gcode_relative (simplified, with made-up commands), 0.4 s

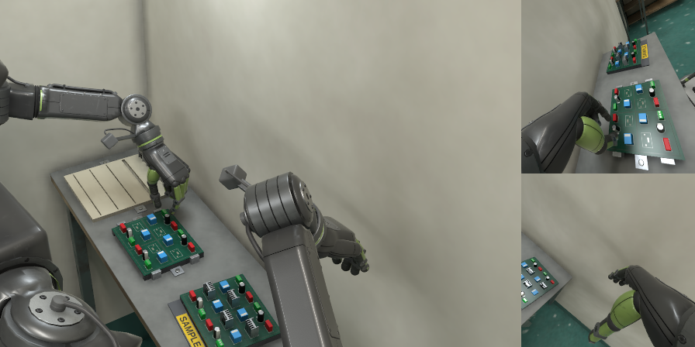R 411 -269 309, 0 0 -100, 100 0 0, 96, tips 15 -12 123, 21 106 124, 4 106 125, -13 107 122, -28 104 102. L 509 240 63, -11 -2 -99, -30 95 1, 12, tips 15 -27 124, 16 -66 125, 6 -43 71, -10 -40 65, -21 -39 58. Base. Camera -88 -646 940, 57 57 -59, 73 -68 6

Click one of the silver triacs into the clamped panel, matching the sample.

T1 G91 G1 X-0.1 Y0.7 Z0.2
T2 G91 G1 X51.7 Y87.6 Z-0.5 A1.1 B-3.1 C36.5 S11.9
T2 M100 (middle) -0.1 0.2 2.4
T2 M100 (little) -0.5 -0.2 1.2
